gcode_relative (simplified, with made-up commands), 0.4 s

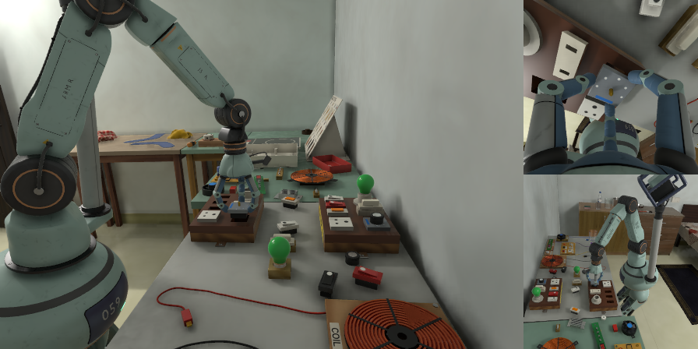R 325 236 89, 0 0 -100, 0 -100 0, 55, tips 0 -33 146, 33 18 146, -33 17 146. Base. Camera 498 -531 416, -13 95 -29, 99 12 -5

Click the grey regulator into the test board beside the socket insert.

G91 G1 X-0.5 Y-1.9 Z-10.6 A-0.3 B-0.4 C0.0 S40.5
